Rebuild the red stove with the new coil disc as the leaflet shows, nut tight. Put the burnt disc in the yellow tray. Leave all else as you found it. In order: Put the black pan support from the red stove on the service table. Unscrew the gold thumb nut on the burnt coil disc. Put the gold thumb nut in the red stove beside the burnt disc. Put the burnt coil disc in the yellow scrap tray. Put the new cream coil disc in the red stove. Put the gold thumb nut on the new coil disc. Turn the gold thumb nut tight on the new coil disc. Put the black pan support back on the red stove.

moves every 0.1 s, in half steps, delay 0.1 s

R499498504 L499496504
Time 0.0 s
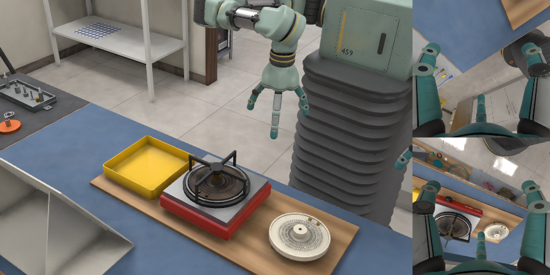C535 R545652495500600500575500434142t500418647i571541647m429541647e504600552 L611636411500600500425500566142t500582647i571459647m429459647e674593440

B504500502
B512499507
L500498502 B525498515
B535497521
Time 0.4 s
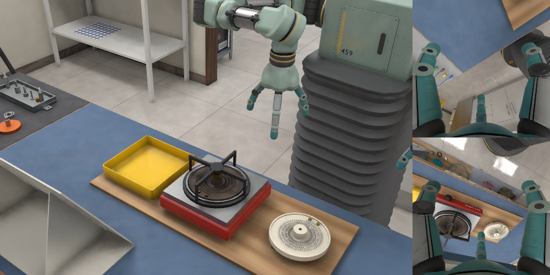C535 R544651493500600500575500434142t500418647i571541647m429541647e503600550 L611635410500600500424500565142t500582647i571459647m429459647e673593439

R495502495 B543497525
B545497526
B542498525
B534498520
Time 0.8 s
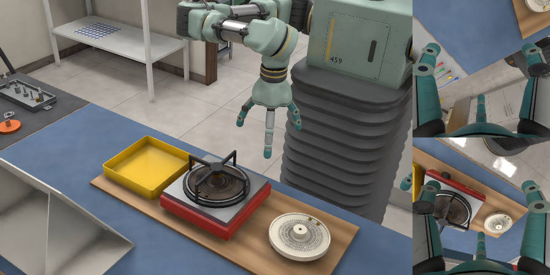C535 R537653474501600501580500440142t500418647i571541647m429541647e494601531 L609637396500600501420500560142t500582647i571459647m429459647e670593431

B524498514
hold
hold
hold
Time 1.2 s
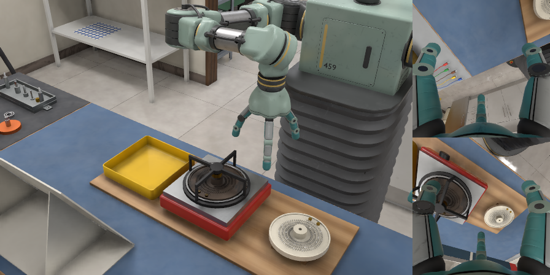C535 R535652466500600500582500442142t500418647i571541647m429541647e488600518 L610636390500600500418500557142t500582647i571459647m429459647e670593426

hold
hold
hold
hold
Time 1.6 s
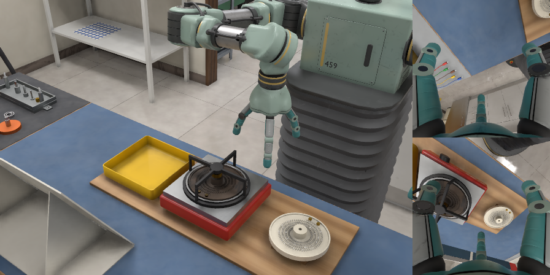C535 R535652467500600500582500442142t500418647i571541647m429541647e488600519 L610636391500600500418500558142t500582647i571459647m429459647e669593426

hold
hold
R493496505500494500500t500504500i497498500m503498500 L501496506
R484498500500488500500t500512500i490494500m510494500
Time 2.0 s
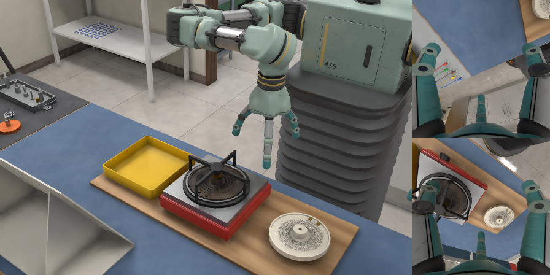C535 R535652467500600500582500442142t500418647i571541647m429541647e488600519 L610636390500600500418500558142t500582647i571459647m429459647e669593425

R466502497500478500500i490494500m510494500
R454502494500470500500t500510499i491495499m509495499
R444502494500464500500t500507499i491495499m509495499
R442500495500462500500t500506500i490495500m510495500
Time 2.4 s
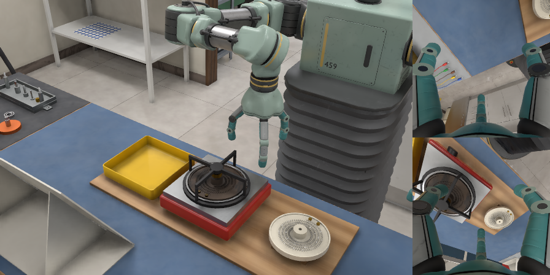C535 R530652466500600500588500453120t500432647i559534647m441534647e487600521 L610637390500600500418500558142t500582647i571459647m429459647e669593425

R442500495498460500500t500505500i489494500m511494500
R442500493498460500500t500506500i489494500m511494500
R442500493500460500500t500507500i490494500m510494500
R442500493500460500500t500508500i490494500m510494500
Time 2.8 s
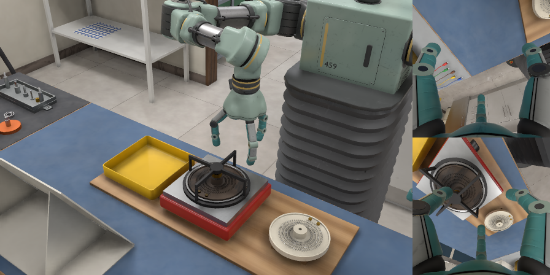C535 R520653464500600500597500474096t500439646i546527646m454527646e485598525 L610636390500600500418500558142t500582647i571459647m429459647e669593425

R442502493500460500500t500509500i490494500m510494500
R442502493498460500500t500509500i490494500m510494500
R442502493500460500500t500509500i496497500m504497500
R444500496500462500500t500511500i496497500m504497500
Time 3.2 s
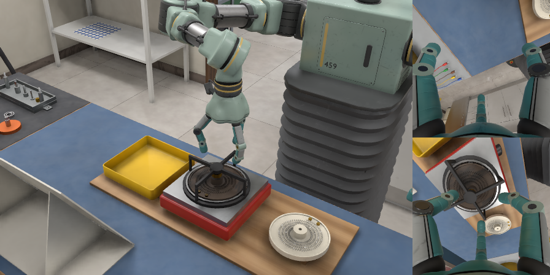C535 R511654462501600500600499497072t500450646i535520647m465520647e483597527 L610636390500600500418500558142t500582647i571459647m429459647e669593425

R452498495500468502500t500512500
R464498496498476502500t500504499i492496498m508496498
R480498500t500518495i474485490m526485490
R491498502500494500500t500503500i496498500m504498500
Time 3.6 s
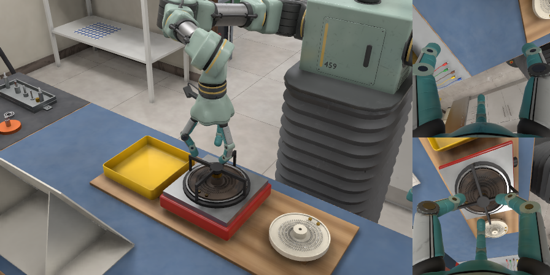C535 R503654461500600500599500515057t500460646i530517646m470517646e483596529 L610636390500600500418500558142t500582647i571459647m429459647e669593425

R499498504500498500500t500517496i485492494m515492494
Rt500494503i514508505m486508505
hold
hold
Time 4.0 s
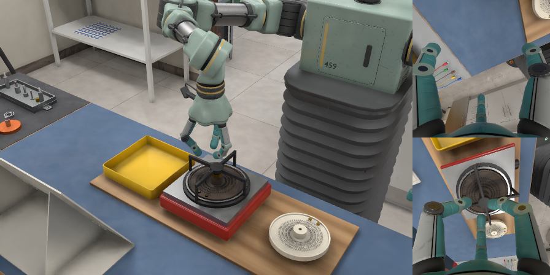C535 R502654461500600500599500517031t500473644i518511642m482511642e482596529 L610636390500600500418500558142t500582647i571459647m429459647e669593425

hold
hold
R501496506
hold
hold
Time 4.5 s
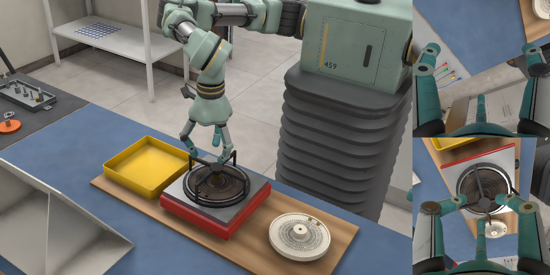C535 R503654461500600500599500516057t500463647i532518647m468518647e482596529 L610636390500600500418500558142t500582647i571459647m429459647e669593425

hold
hold
R505502497
R512508492500502500500
R514520491
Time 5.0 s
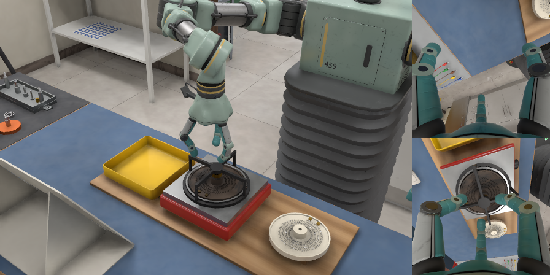C535 R503654461500600500599500516057t500463647i532518647m468518647e482596529 L610636390500600500418500558142t500582647i571459647m429459647e669593425

R511530494
R504538499
R502540500
R500536502
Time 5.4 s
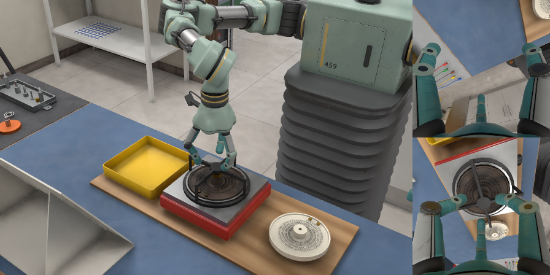C535 R505659460500600500599500516057t500463647i532518647m468518647e483598527 L610636390500600500418500558142t500582647i571459647m429459647e669593425

R501530504t500505500i496498500m504498500
R501520504t500513500i489494500m511494500
hold
Rt500513500i489494500m511494500
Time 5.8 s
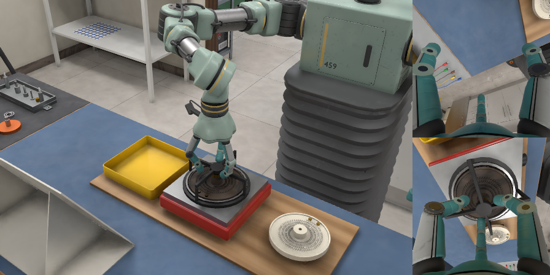C535 R505664460500600500599500516044t500471647i526515647m474515647e482602527 L610636390500600500418500558142t500582647i571459647m429459647e669593425

Rt500503499i496498499m504498499
Rt500509496i488493494m512493494
Rt500515492i478488487m522488487
Rt500521489i471484481m529484481
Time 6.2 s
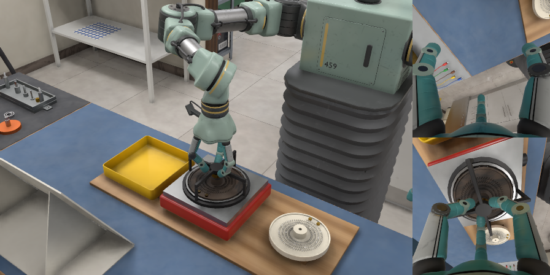C535 R505664460500600500599500516030t500479646i521512647m479512647e482602527 L610636390500600500418500558142t500582647i571459647m429459647e669593425

R500496502i472486483m528486483
R500488502t500517491
R500474502t500516491
R499448504
R497418505
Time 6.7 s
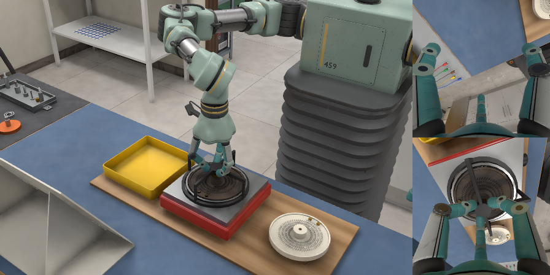C535 R505664460500600501599500516025t500483644i520509645m480509645e482602527 L610636390500600500418500558142t500582647i571459647m429459647e669593425

R484402517
R464404535
R434428557
R407460580
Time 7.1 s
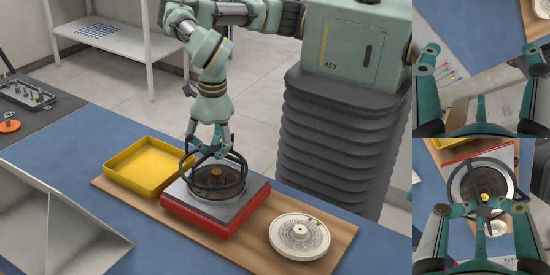C535 R503652461500600500599500516025t500483644i520509645m480510645e483594529 L610636390500600500418500558142t500582647i571459647m429459647e669593425

R386486598
R376500606
R374502607
R374504607i472488483m528487483
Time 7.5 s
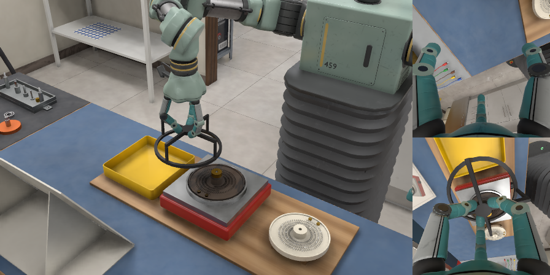C535 R486646475500600500599500516025t500483644i520509645m480510645e476591545 L609636390500600500418500558142t500582647i571459647m429459647e669593425

R374504605
R376504606
R376504606
R376502608
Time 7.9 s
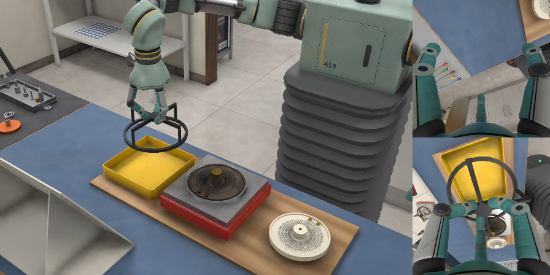C535 R467648490501600500599499516025t500483644i520510645m480510645e471593563 L609636391500600500418500558142t500582647i571459647m429459647e669593425

R374502607
R376502606
R379510602
R384524599t500515492i472487483m529488483
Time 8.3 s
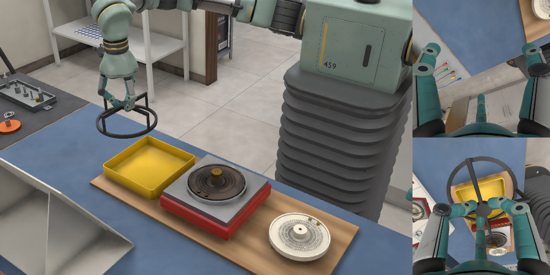C535 R446649507501600500599499516025t500483644i520510645m480510645e470595575 L609636391500600500418500558142t500582647i571459647m429459647e669593425

R401548587
R426576566
R456598541
R479612520
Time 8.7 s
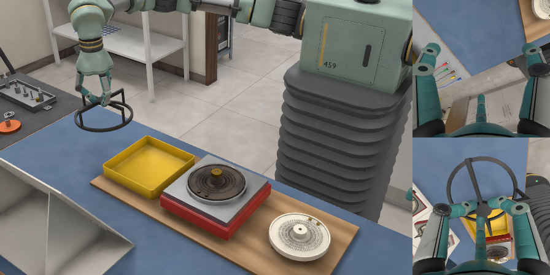C535 R427654523501600500599499516025t500483644i520510645m480510645e470599579 L609636391500600500418500558142t500582647i571459647m429459647e669593425

R494606507
R502590502
R506566501
R506546501
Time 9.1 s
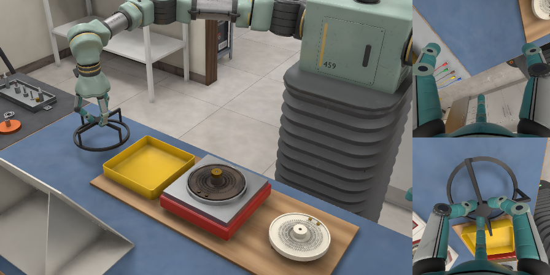C535 R422675526501600501599499516025t500483644i520510645m480510645e469608579 L609636391500600500418500558142t500582647i571459647m429459647e669593425

R506528501i471488483m529488483
R504512501
hold
hold
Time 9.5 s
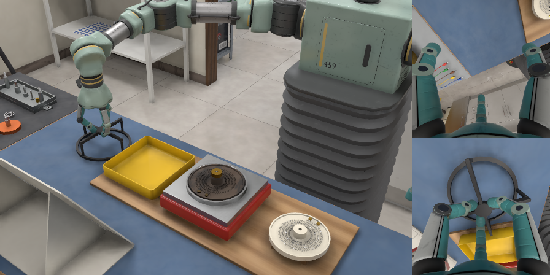C535 R423682526500600500599500516025t500483644i520510645m480510645e468611579 L609636391500600500418500558142t500582647i571459647m429459647e669593425

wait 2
R504496499
hold
R505494497
R504494499
hold
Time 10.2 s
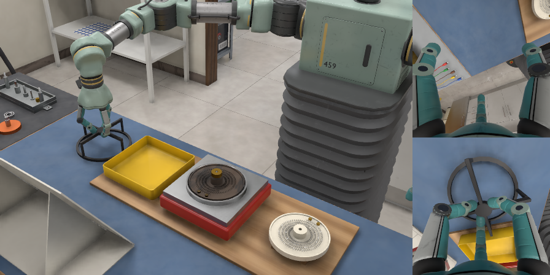C535 R423682526500600500599500516025t500483644i520510645m480510645e468611579 L609636391500600500418500558142t500582647i571459647m429459647e669593425

Ri470489482m529489482
hold
R503496503t500511495i477490488m523490488
Rt500504498i492497497m508497497
R504492501t500499500i501500500m499500500
R504480501t500498500i502501500m498501500
R504464501t500497500i502502500m498502500
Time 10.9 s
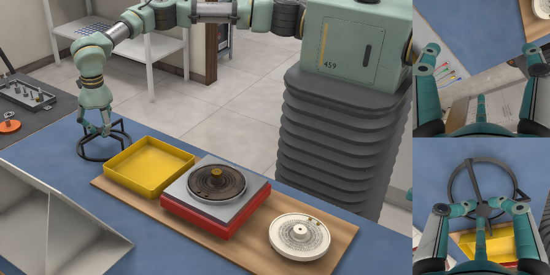C535 R423682526500600500599500516028t500482644i521510646m479511646e468611579 L609636391500600500418500558142t500582647i571459647m429459647e669593425

R509434496500504500500t500496500i503502500m497502500
R521414486500510500500t500495501i502502500m498502500
R547412465500522500500t500495501
R576428443500536500500t500495501i500501500
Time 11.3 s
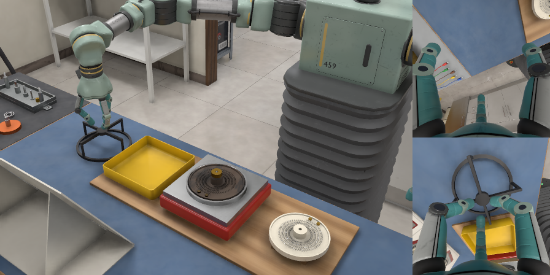C535 R424672525500600500599500512036t500477645i524512646m476513646e469607580 L609636391500600500418500558142t500582647i571459647m429459647e669593425

R601448422500548500500t500496501m500501500
R616462409500556500500
R624468403500560500500t500499501i500501501m500501501
R628474401500562500500e502486437
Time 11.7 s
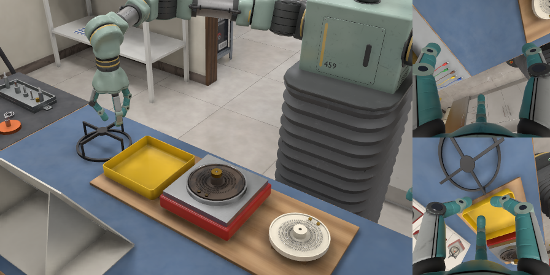C535 R438664514500600500600500490039t500473646i524513646m476513646e469603578 L609636391500600500418500558142t500582647i571459647m429459647e669593425

R628478401500562498500
R628482401500562498500
R628488401500562498500
R628492401500564500500
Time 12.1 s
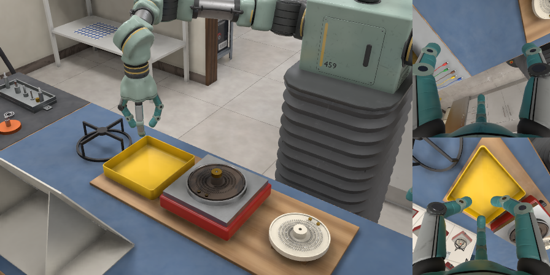C535 R461660496500600500588500453040t500472646i524514647m476514647e469601568 L609636391500600500418500558142t500582647i571459647m429459647e669593425

R628498401500564500500
R628500401498564500500
R628504401498562500500
R626504403498562500500
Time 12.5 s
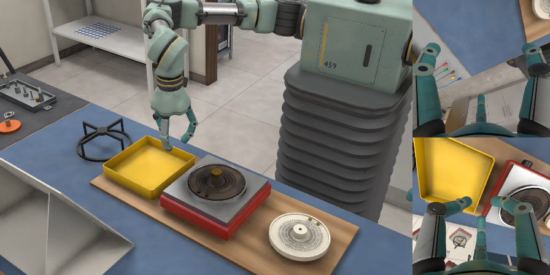C535 R479660481500600501569501428040t500472646i524514647m476514647e472602551 L609636390500600500418500558142t500582647i571459647m429459647e669593425

R618506409500558500500
R606506419500552500500
R581506438500540500500
R556502459498528500500
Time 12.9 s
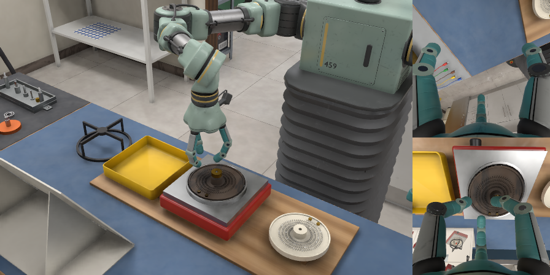C535 R501661464500600501539501408040t500472646i524514647m476514647e479605533 L610636390500600500418500558142t500582647i571459647m429459647e669593425

R529500480
hold
hold
hold
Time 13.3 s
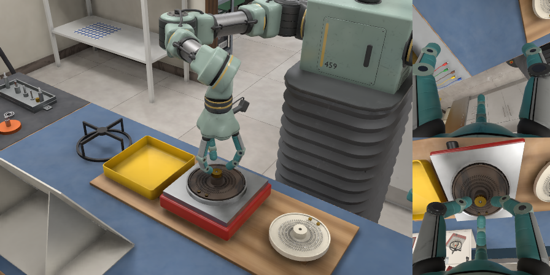C535 R506661460500600500530500405040t500472646i524514647m476514647e482606526 L610636390500600500418500558142t500582647i571459647m429459647e669593425

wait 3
R499498504
R497498505
hold
R497498505
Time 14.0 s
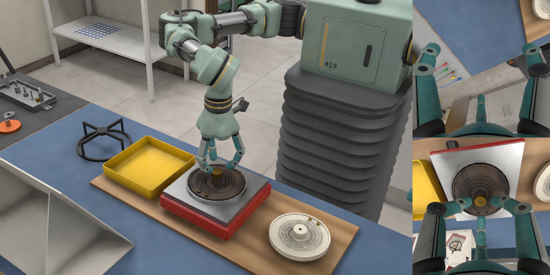C535 R506661460500600500530500405040t500472646i524514647m476514647e482606526 L610636390500600500418500558142t500582647i571459647m429459647e669593425

hold
hold
hold
R501504504500508500500
R501510504500518500500
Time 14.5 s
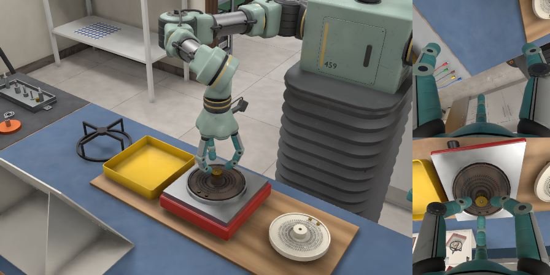C535 R506662460500600500530500405040t500472646i524514647m476514647e482606526 L610636390500600500418500558142t500582647i571459647m429459647e669593425

R501522504500532500500
R501528504500540500500
R499530504500538500500
R499524504500532500500t500504500i496497500m504497500
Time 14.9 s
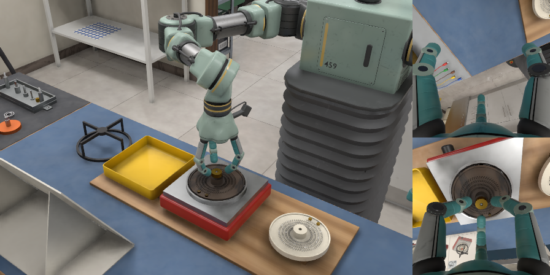C535 R506664460500600500520500402040t500472646i524514647m476514647e482609526 L610636390500600500418500558142t500582647i571459647m429459647e669593425

R499514504t500511500i490494500m510494500
R501506504498510500500t500506498i492495497m508495497
Rt500502500i497498499m503498499
R501500504t500501500i497498499m503499499
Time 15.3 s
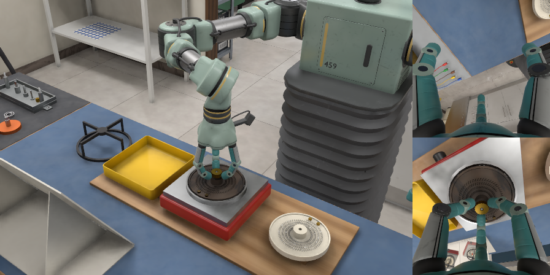C535 R506668460500600501503501400027t500479647i519511647m481511647e482612526 L610636390500600500418500558142t500582647i571459647m429459647e669593425

Rt500510497i487492494m513493494
Rt500519491i476487486m524487486
Rt500521488i472484480m528484480
Rm527484481
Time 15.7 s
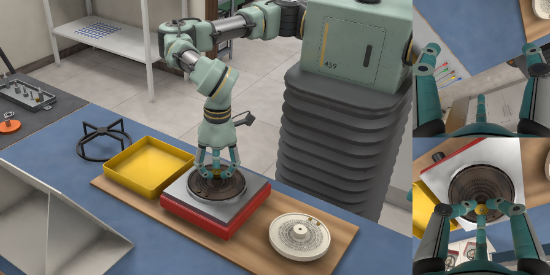C535 R506668460500600500502500400020t500483645i516509646m484509646e482613527 L610636390500600500418500558142t500582647i571459647m429459647e669593425

R499496504500484500500t500517491i475487484m524486484
R499496504500458500500t500515492i477488486m522487486
R499496504500422500500t500514493i479489487m521488487
R499496504500388500500t500513494i480488488m520489488
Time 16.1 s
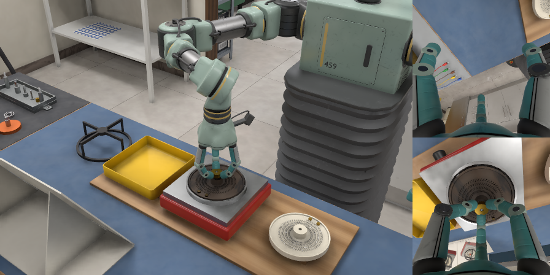C535 R506668460500600500510500400018t500484645i515509645m485508645e482612527 L610636390500600500418500558142t500582647i571459647m429459647e669593425

R499496504500366500500t500512494i482488489m520490489
R499496504500354500500m520491489
R499496504500350500500t500512494
R499496504500348500500i483488489m520492489
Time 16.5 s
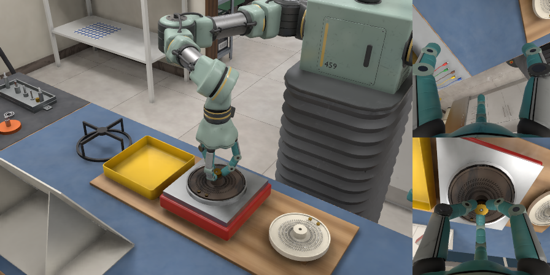C535 R506668460500600500562500422019t500483645i514509645m484508646e482608527 L610636390500600500418500558142t500582647i571459647m429459647e669593425

R499496504500348500500
R501496504500348500500
R501496504500348500500i483489490
R501496504500348498500
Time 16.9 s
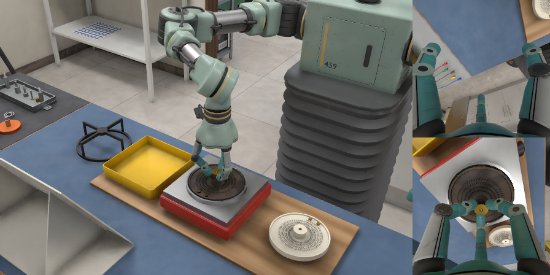C535 R506668460500600500600500496019t500483645i515509645m484508646e482604527 L610636390500600500418500558142t500582647i571459647m429459647e669593425

R501496504500348498500
R501496504500350498500
R501496504498350500500
R501496504498348500500
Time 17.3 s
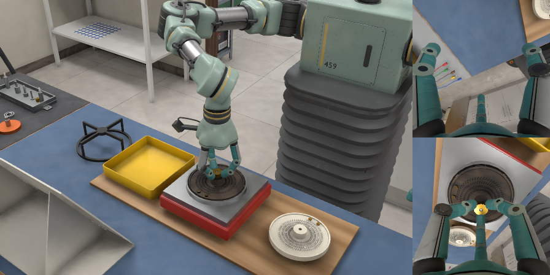C535 R506668460500600501560499580019t500483645i515508645m484508646e483600526 L610637390500600500418500558142t500582647i571459647m429459647e669593425

R501496504498348500500
R501496504500348500500
R501496504500348500500t500512494i484490490m520493489
R499496504500348500500m519493490
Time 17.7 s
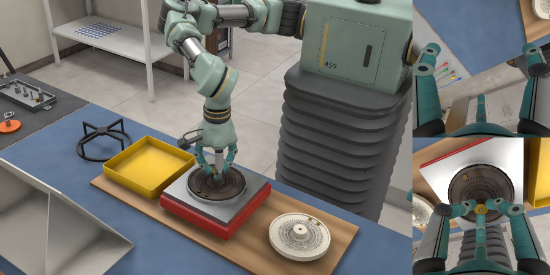C535 R506668460500600500489500599019t500483645i515508645m484508646e484597526 L610636390500600500418500558142t500582647i571459647m429459647e669593425

R499496504500348500500
R499496504500348500500
R499496504500348500500
R499496504500348500500
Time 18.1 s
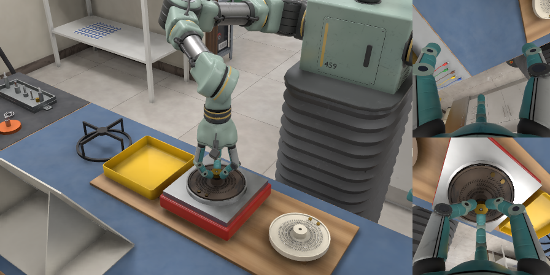C535 R506668460500600500412500547019t500482645i515508646m485508645e485594526 L610636390500600500418500558142t500582647i571459647m429459647e669593425

R499496504500366498500
R499496504500396498500
R499496504500426500500
R501496504498442500500
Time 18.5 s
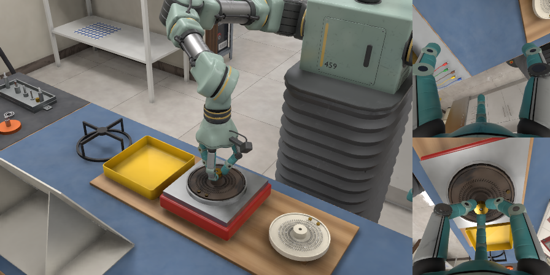C535 R506668460500600500402500478019t500482645i516508646m485508645e485592526 L610636390500600500418500558142t500582647i571459647m429459647e669593425

R501496504498448500500
R499496504500450500500
R499496504500450500500
R499496504500450500500
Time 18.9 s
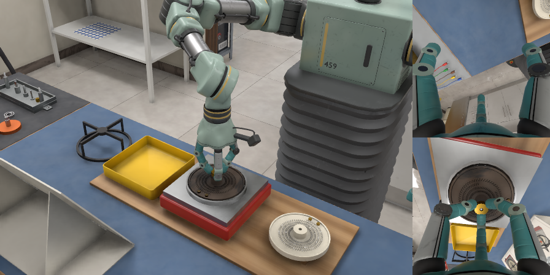C535 R506668460500600500418500443019t500483645i516508646m485509645e485592526 L610636390500600500418500558142t500582647i571459647m429459647e669593425

R499496504500450500500
R499496504500450500500
R499496504500450500500
R501496504500450500500
